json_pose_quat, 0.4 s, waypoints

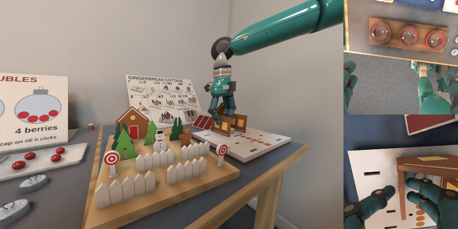R 404 -435 75, -1 -9 -100, -11 -99 9, 16, tips 0 -17 145, 12 16 146, -12 16 146. L 355 323 296, 0 0 -100, 0 -100 0, 126, tips 0 75 145, 12 -74 147, -12 -74 147. Base. Head -34 10. Camera 168 -52 168, 81 -55 -18, -56 -83 0
{"right": {"position": [0.404, -0.435, 0.075], "rotation": [0.044, 0.998, -0.055, -0.004], "gripper": 0.016, "thumb": [0.000, -0.017, 0.145], "index": [0.012, 0.016, 0.146], "middle": [-0.012, 0.016, 0.146]}, "left": {"position": [0.355, 0.323, 0.296], "rotation": [0.000, 1.000, 0.000, 0.000], "gripper": 0.126, "thumb": [0.000, 0.075, 0.145], "index": [0.012, -0.074, 0.147], "middle": [-0.012, -0.074, 0.147]}, "base": [0.000, 0.000, 0.000], "head": [-0.598, 0.177]}

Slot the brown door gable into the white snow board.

{"right": {"position": [0.412, -0.420, 0.111], "rotation": [0.044, 0.994, -0.100, -0.005], "thumb": [0.000, -0.016, 0.145]}, "head": [-0.600, 0.179]}
